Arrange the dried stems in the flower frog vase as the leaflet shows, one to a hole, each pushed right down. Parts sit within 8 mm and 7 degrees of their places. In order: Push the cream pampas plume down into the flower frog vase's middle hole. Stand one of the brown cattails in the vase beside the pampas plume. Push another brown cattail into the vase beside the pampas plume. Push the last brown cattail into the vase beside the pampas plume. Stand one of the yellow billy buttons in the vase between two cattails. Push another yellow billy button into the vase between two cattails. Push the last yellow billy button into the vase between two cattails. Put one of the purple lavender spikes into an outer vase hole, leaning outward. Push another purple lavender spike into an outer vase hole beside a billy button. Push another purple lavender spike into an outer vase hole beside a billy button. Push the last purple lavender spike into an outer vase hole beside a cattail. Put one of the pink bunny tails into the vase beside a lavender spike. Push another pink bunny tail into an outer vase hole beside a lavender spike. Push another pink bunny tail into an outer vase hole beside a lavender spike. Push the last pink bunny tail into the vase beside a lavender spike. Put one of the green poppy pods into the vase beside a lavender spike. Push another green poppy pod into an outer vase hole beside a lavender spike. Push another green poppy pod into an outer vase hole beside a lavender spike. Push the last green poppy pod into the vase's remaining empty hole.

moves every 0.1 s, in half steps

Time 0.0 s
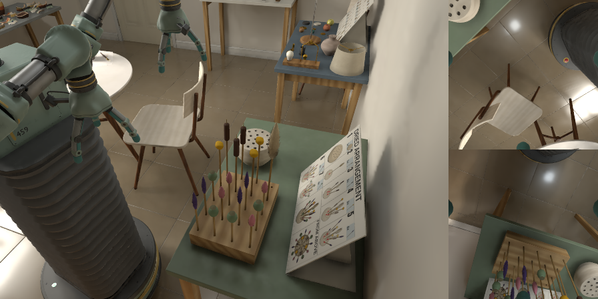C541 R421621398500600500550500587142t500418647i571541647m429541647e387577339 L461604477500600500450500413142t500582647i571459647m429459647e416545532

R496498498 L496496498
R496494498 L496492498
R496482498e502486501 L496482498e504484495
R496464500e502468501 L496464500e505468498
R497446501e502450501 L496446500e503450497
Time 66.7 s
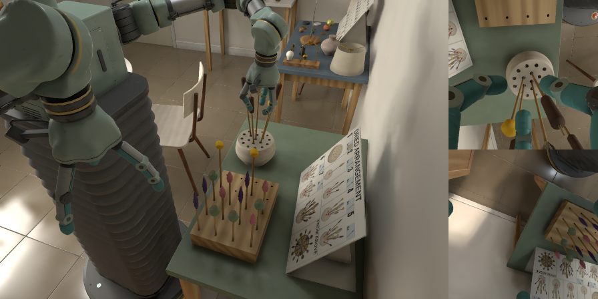C541 R451592331499600500545500589142t500418647i571541647m429541647e389551304 L522633447494600505400494492038t500528646i523487646m476487646e506565512

L408526441490550498500
L406528445489550500500
L406530449489550500500
L407530452488548502500
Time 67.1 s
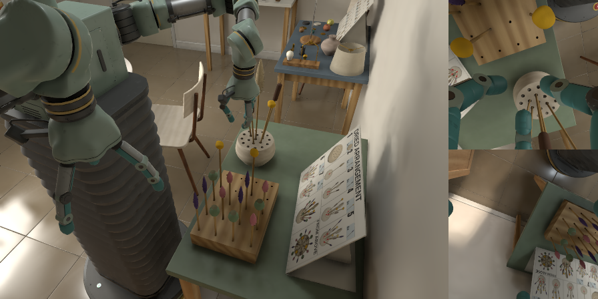C541 R451592331500600500545500589142t500418647i571541647m429541647e389551304 L508638437496600501402496520038t500528646i523487646m476487646e508568507

L411530453488548502500
L420528457488544502500
L434526465491536501500
L453520478494526499500
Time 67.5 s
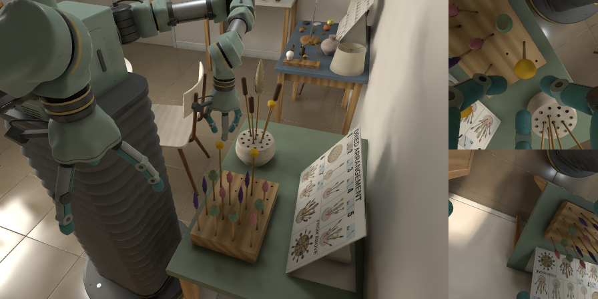C541 R451592331500600500545500589142t500418647i571541647m429541647e389551304 L495643430495600496410497544038t500528646i523487646m476487646e510572501

L472512488
L486504496
hold
hold
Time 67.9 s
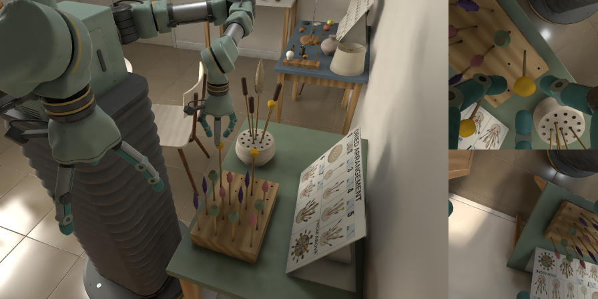C541 R451592331500600500545500589142t500418647i571541647m429541647e389551304 L491645428495600495413498550038t500528646i523487646m476487646e510573498

hold
hold
hold
L500498504
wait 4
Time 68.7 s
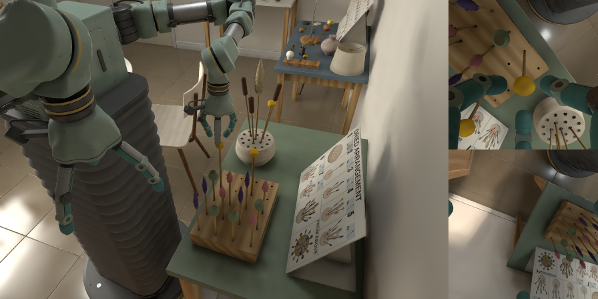C541 R451592331500600500545500589142t500418647i571541647m429541647e389551304 L492645428495600495413498550038t500528646i523487646m476487646e510573499

L502512505499500502500
L506526507
L505540509
L502544505
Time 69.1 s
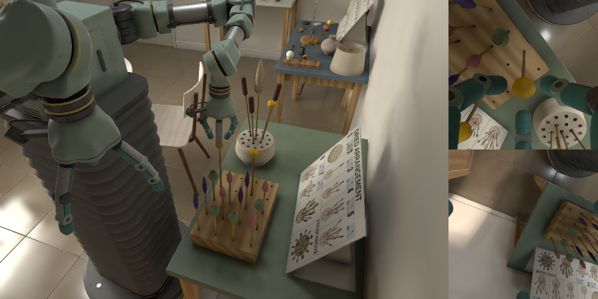C541 R451592331500600500545500589142t500418647i571541647m429541647e389551304 L492648429494600495413497550038t500528646i523487646m476487646e510575500

L500534504
hold
hold
Lt500496500i498501500m503502500
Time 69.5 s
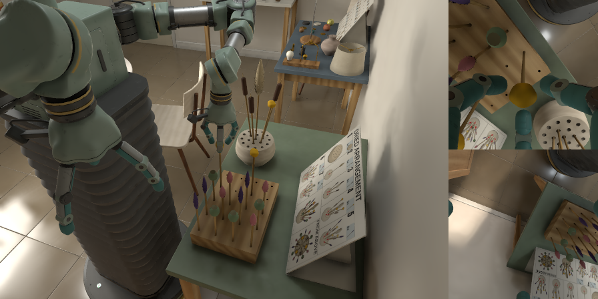C541 R451592331499600500545500589142t500418647i571541647m429541647e389551304 L493653429494600495413497550038t500528646i523487646m476487646e510578500

L497498501i497502500m504502500
Lt500495500
Lt500496500i497502500m504502500
Lt500496500i497502500m504502500
